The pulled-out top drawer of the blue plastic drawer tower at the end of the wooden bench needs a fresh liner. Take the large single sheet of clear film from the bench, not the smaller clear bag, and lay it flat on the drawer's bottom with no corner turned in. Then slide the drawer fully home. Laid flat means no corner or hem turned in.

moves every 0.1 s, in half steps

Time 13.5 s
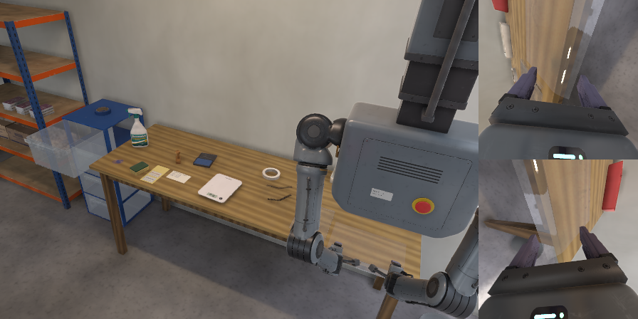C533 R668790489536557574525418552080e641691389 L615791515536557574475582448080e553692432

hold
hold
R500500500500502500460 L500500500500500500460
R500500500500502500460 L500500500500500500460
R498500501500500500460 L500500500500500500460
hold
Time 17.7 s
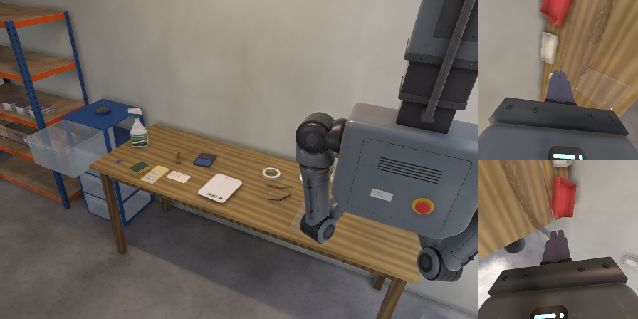C533 R688708530531571564531429563001e653698421 L635709556532570563469571437002e569699461

L500500500
hold
hold
hold
hold
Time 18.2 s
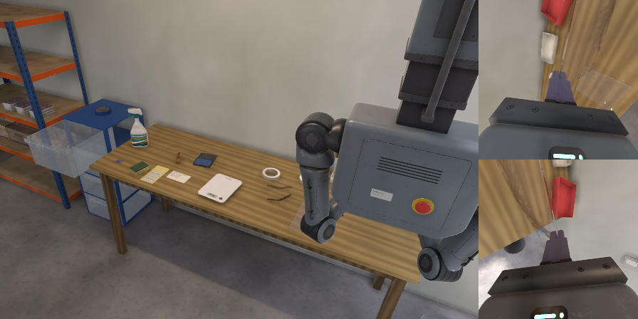C533 R688708530531571564531429563001e653698421 L635709556532570563469571437002e569699461

hold
hold
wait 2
Re518502503
Re534504502
hold
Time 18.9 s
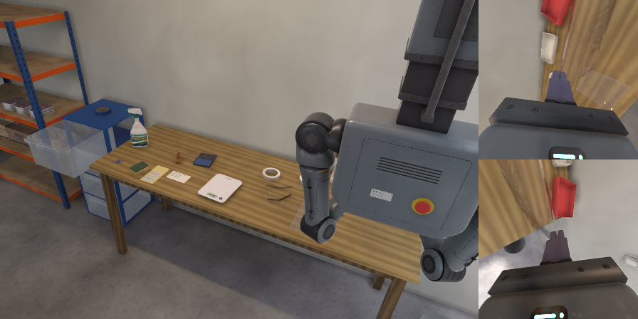C533 R688708530532570564531429563001e656699421 L635709556532570563469571437002e569699461

hold
hold
hold
hold
B500502500
B500505500
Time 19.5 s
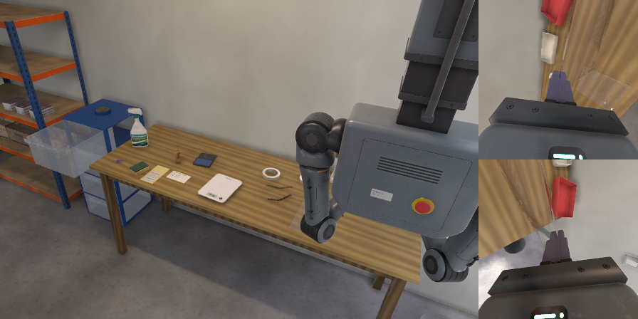C533 R688708530531571563531429563001e657699421 L635709556532570563469571437002e569699461

B500510500
B500515500
L498500501 B501521500
B501525500
B501530500
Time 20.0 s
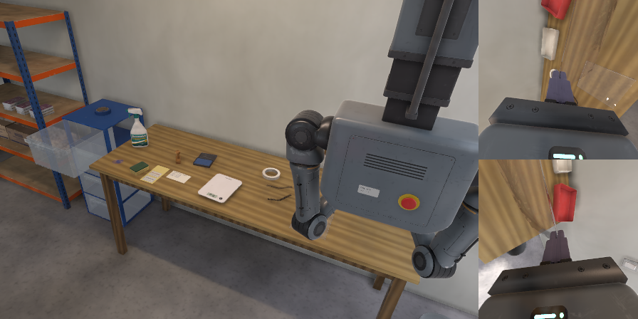C533 R679708534531570564531429563001e648699425 L626709560532570563469571437002e561699465

R500500500 B500534499
B500539499
B501543500
B501547500
B501551500
